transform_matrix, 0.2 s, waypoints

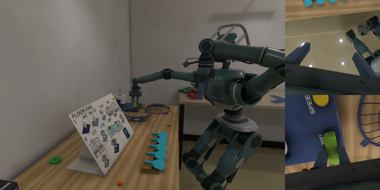R 517 -535 63, 0 1 -100, -91 42 0, 24. L 379 291 330, 0 -1 -100, -71 -71 0, 110. Base. Camera 837 956 507, -24 -94 -23, -97 25 0
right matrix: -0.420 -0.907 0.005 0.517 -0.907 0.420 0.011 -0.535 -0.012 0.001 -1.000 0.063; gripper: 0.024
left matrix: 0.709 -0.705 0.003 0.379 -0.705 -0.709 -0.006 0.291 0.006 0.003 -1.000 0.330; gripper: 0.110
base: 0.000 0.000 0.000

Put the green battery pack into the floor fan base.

right matrix: -0.416 -0.910 -0.004 0.517 -0.910 0.416 0.008 -0.535 -0.006 0.008 -1.000 0.061; gripper: 0.000
left matrix: 0.705 -0.710 -0.001 0.379 -0.710 -0.704 -0.014 0.291 0.009 0.011 -1.000 0.330
